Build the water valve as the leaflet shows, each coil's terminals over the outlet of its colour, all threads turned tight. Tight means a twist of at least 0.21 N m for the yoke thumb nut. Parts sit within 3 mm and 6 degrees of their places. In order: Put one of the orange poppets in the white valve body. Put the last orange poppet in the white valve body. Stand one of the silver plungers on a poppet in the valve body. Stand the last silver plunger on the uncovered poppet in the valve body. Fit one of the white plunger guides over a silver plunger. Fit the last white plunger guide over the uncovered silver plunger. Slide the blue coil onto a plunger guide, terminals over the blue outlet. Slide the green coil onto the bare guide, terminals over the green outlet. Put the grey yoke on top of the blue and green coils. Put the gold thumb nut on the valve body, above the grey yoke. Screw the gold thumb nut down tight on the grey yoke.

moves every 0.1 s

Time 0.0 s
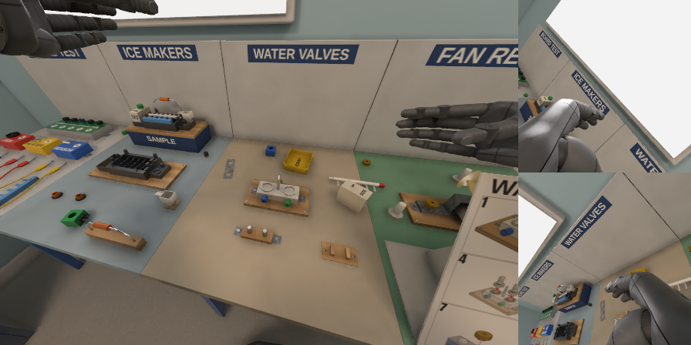C541 R557529305403513519521524595096t515488623i521606624m504606625r487607622l472604602e636568225 L459496325561512578577510437096t515512623i521394624m504394625r487393622l472396602e385536282 E507530

R499499499 L499499499
R499496498 L499496498
R499490497501500500500e499494500 L499490497501500500500e508501508
R500482497e498488500 L499482496e513499512
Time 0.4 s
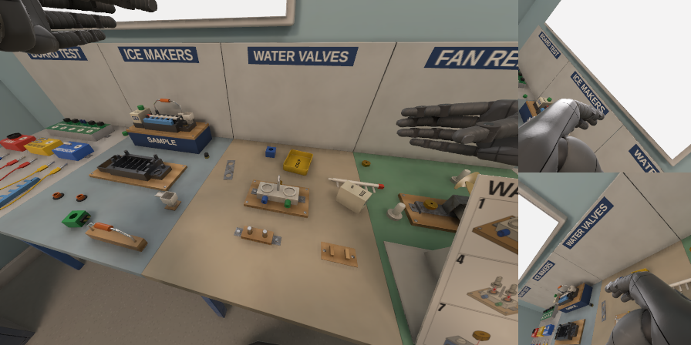C541 R557528306403513519521523595096t515488623i521606624m504606625r487607622l472604602e636569226 L459495325562511578577511437096t515512623i521394624m504394625r487393622l472396602e387538284 E507530

R500476497e497483502 L499476496e515494512
R499475498e496483504 L499475497e515491509
R499474499e496481503 L500475498e514489507
R499475499e496479501 L500475499e511487503
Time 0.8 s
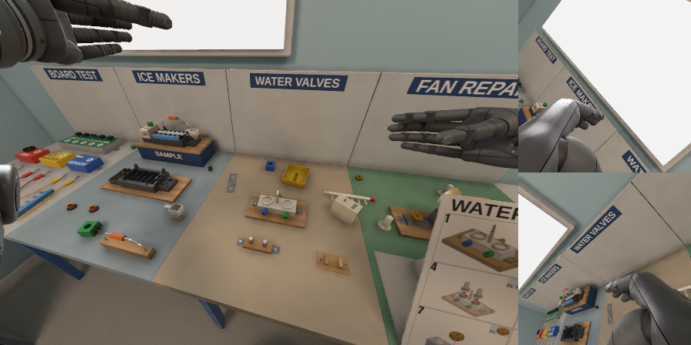C538 R558528312403513519521523595096t515488623i521606624m504606625r487607622l472604602e635573234 L460495331562511578577511437096t515512623i521394624m504394625r487393622l472396602e394546295 E507530

R499478499e497479498 L499478500e508488501
R499477500e497479499 L499478500e509488502
R500478500e497479499 L499478500e509488502
R500479500e497480499 L500479500e509489502
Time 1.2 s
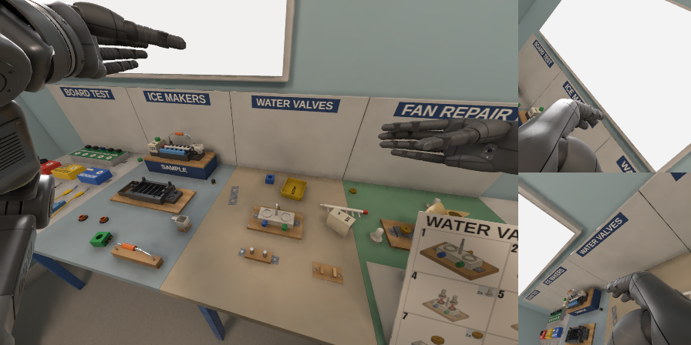C535 R559530318403513519521523595096t515488623i521606624m504606625r487607622l472604602e635575240 L460497337562511578577511437096t515512623i521394624m504394625r487393622l472396602e398551302 E507530

R500480501e497480499 L500480501e510490502
R499479501e497479499 L500479501e512489503
R499479501e498479499 L499479501e514490504
R499481500e498481499 L499481501e516493505
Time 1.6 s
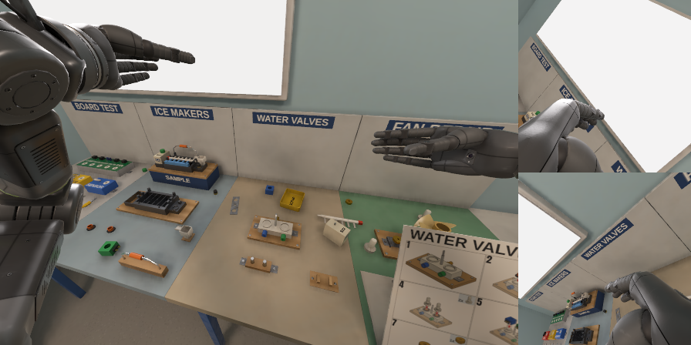C533 R560532323403513519521523595096t515488623i521606624m504606625r487607622l472604602e634576244 L461499342562511578577511437096t515512623i521394624m504394625r487393622l472396602e404557307 E507530

R500485501e498483498 L500486501e517497505
R500491501499500500500e498488496 L500492501e518503505
L499497501499500500500e515506505
R499499500
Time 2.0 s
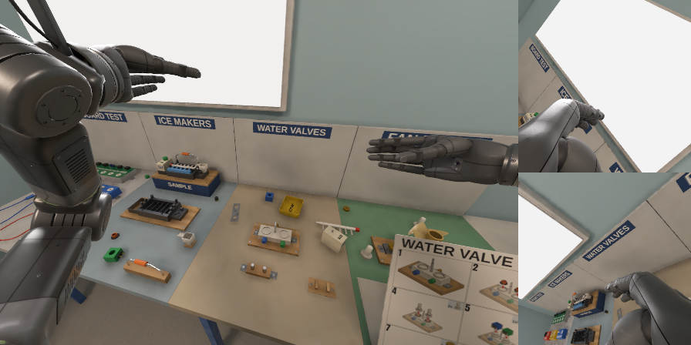C532 R560535326403513519521524595096t515488623i521606624m504606625r487607622l472604602e634578245 L461503345562512578577511437096t515512623i521394624m504394625r487393622l472396602e411564312 E507530

hold
hold
hold
E499501
E492517
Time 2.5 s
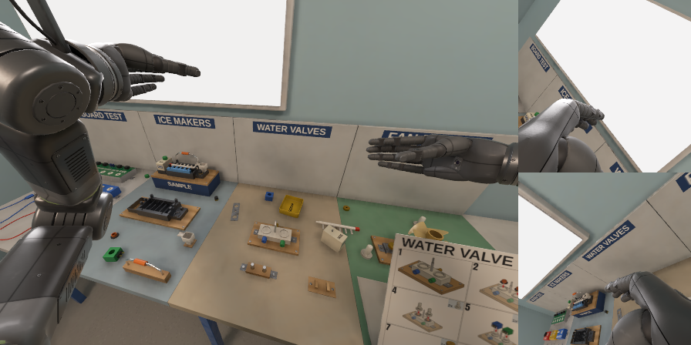C532 R560535326403513519521524595096t515488623i521606624m504606625r487607622l472604602e634577245 L461502345561512578577510437096t515512623i521394624m504394625r487393622l472396602e411564312 E507531

R499499499 E479545
E465575
E457592
E459587
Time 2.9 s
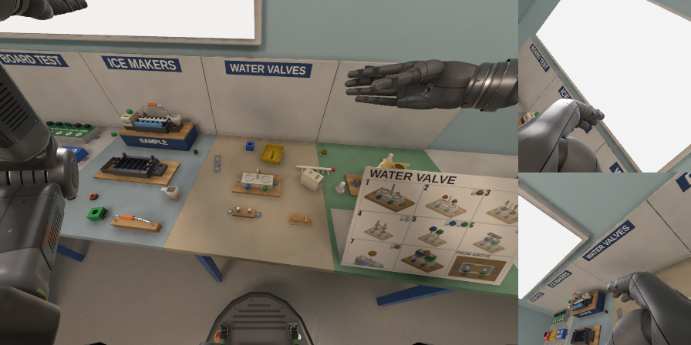C550 R545529336401513504507524597096t515488623i521606624m504606625r487607622l472604602e630571267 L445496341550512586585510449096t515512623i521394624m504394625r487393622l472396602e400557301 E499548

E471560
hold
hold
hold
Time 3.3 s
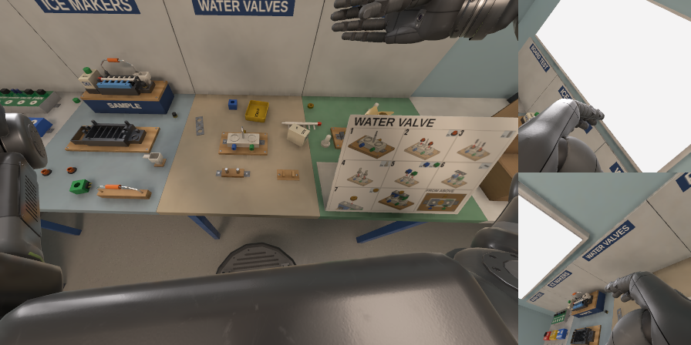C559 R537526341401513497500524597096t515488623i521606624m504606625r487607622l472604602e627569279 L437493339543512589589510456096t515512623i521394624m504394625r487393622l472396602e395555295 E494557

hold
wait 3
B498504493
B494513479
B490524463
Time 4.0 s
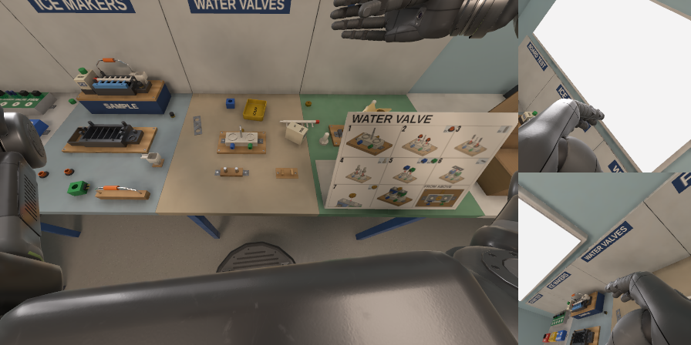C559 R537527341401512497500524597096t515488623i521606624m504606625r487607622l472604602e625569278 L436493339543513589589511456096t515512623i521394624m504394625r487393622l472396602e394555294 E494557

B486534449
B483540439
B482543434
B482544433
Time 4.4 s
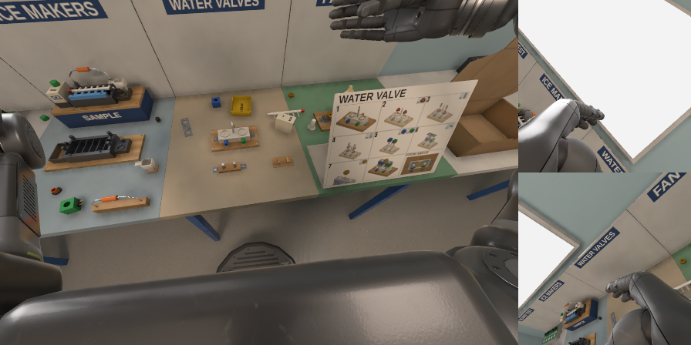C559 R536526341401513497500524597096t515488623i521606624m504606625r487607622l472604602e627569280 L436493339543512590589510456096t515512623i521394624m504394625r487393622l472396602e395555296 E494557

L503500503500500500500 B484542436
L501500502 B486535445
B489526458
B493516474
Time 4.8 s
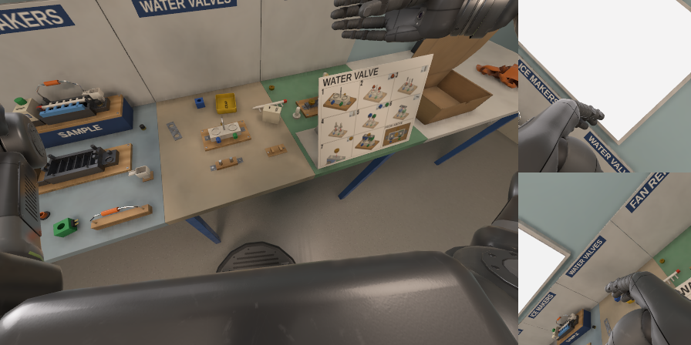C559 R537526342401513497500524597096t515488623i521606624m504606625r487607622l472604602e627569278 L437493339543512590589510456096t515512623i521394624m504394625r487393622l472396602e396555297 E494557

hold
hold
hold
hold
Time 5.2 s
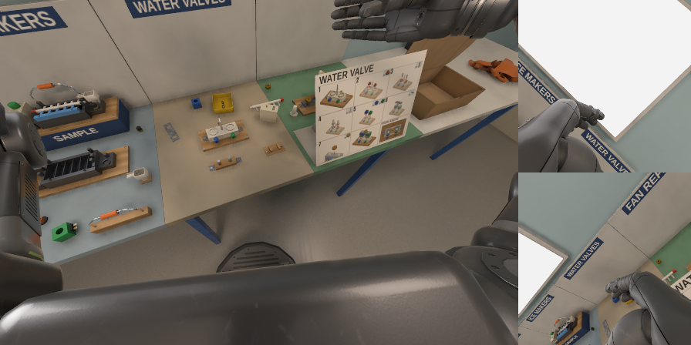C559 R537526342401513497500524597096t515488623i521606624m504606625r487607622l472604602e627569279 L437493339543512589589510456096t515512623i521394624m504394625r487393622l472396602e395555296 E494557

hold
hold
hold
hold
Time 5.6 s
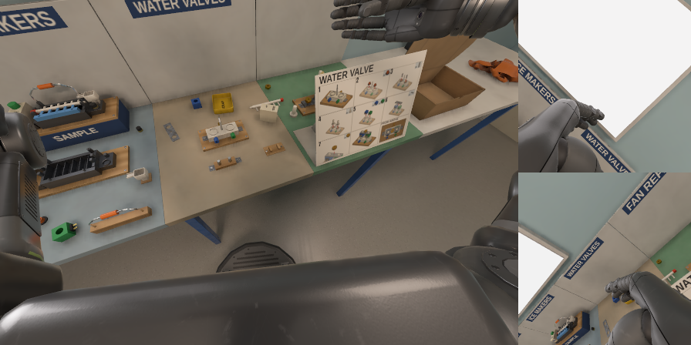C559 R537526341401513497500524597096t515488623i521606624m504606625r487607622l472604602e627569279 L436493339543512590589510456096t515512623i521394624m504394625r487393622l472396602e395555296 E494557

hold
E503500
E520494
E550485
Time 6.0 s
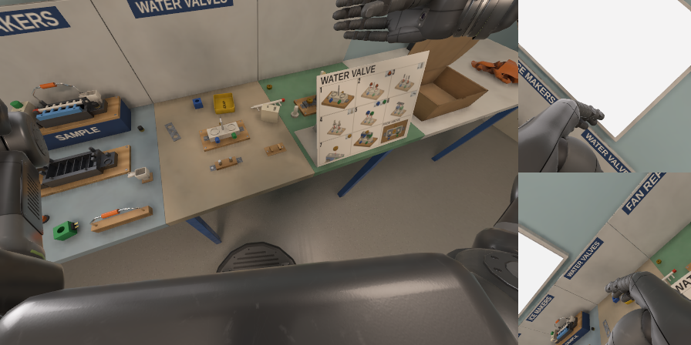C559 R539526341401513499502524597096t515488623i521606624m504606625r487607622l472604602e628569276 L439493340545512589588510454096t515512623i521394624m504394625r487393622l472396602e396555298 E495557

E584474
E612465
E626460
E624460
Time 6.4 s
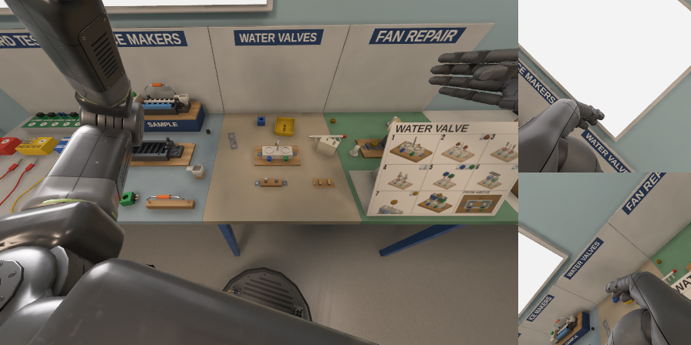C551 R580529314409513540542524588096t515488623i521606624m504606625r487607622l472604602e634571219 L488496355577512563562510422096t515512623i521394624m504394625r487393622l472396602e432557333 E520549

E606466
E575476
hold
hold
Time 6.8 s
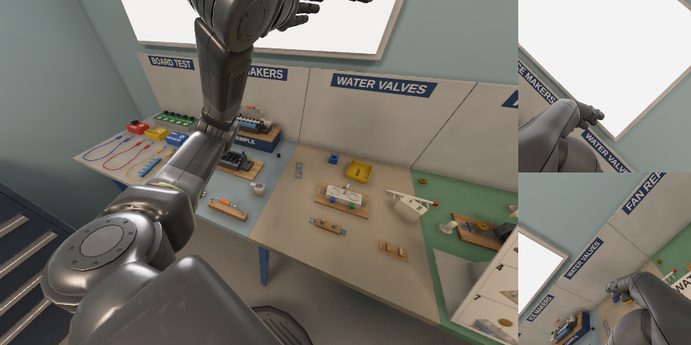C544 R604531277430513570571524566096t515488623i521606624m504606625r487607622l472604602e620573169 L534498349595512530528510405096t515512623i521394624m504394625r487393622l472396602e474560350 E541542

hold
hold
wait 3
Lm500501500
Li498500500m500515500r500508501l500501501
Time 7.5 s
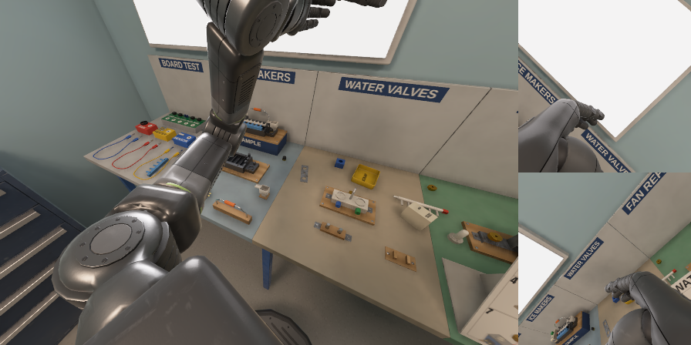C543 R605531275432513572572524565096t515488623i521606624m504606625r487607622l472604602e619574167 L537498348595512528527510404096t515512623i521394624m504395625r487393622l472396602e476560350 E542542

Li496500500m500547485r500538496l502520507
Li495500500m501555465r502563471l505552498
Lm502543453r502555450l507563471
Li498500500m502519463r503528451l505543452
